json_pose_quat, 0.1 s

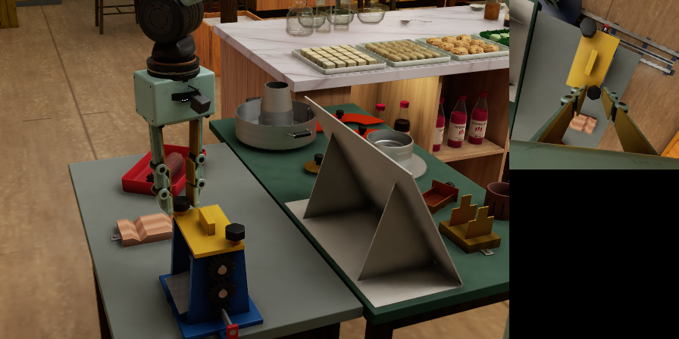R 578 -466 202, 0 0 -100, 97 24 0, 41. Base. Camera 811 558 756, -31 -85 -43, -94 34 1
{"arm": {"position": [0.578, -0.466, 0.202], "rotation": [0.001, 0.616, 0.788, 0.001], "gripper": 0.041}, "base": [0.000, 0.000, 0.000]}

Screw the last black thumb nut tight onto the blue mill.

{"arm": {"position": [0.578, -0.467, 0.202], "rotation": [0.001, 0.466, 0.885, 0.001]}}
